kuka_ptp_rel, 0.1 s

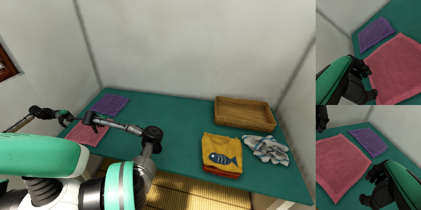R joints 83 25 -71 103 41 -92 78, 555 2 932, 3 11 -99, 99 -13 1, 36, tips 15 21 124, 21 73 125, 4 73 125, -12 73 122, -27 75 109. L joints 93 52 -79 90 74 -58 19, 637 204 935, 3 -1 -100, -93 36 -3, 37, tips 15 -21 124, 21 -72 125, 4 -73 125, -13 -73 122, -27 -75 110. Torso joints 201. Base. Camera -174 -298 1651, 78 -9 -62, -14 -99 -4

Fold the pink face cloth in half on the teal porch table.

R: PTP_REL {A1 -0.28, A2 -0.28, A3 -0.29, A4 -0.18, A5 -0.41, A6 0.20, A7 0.24}
R: GRIP(36.6)
L: PTP_REL {A1 -0.43, A2 0.24, A3 -0.02, A4 -0.14, A5 -0.01, A6 0.47, A7 -0.36}
L: GRIP(36.5)
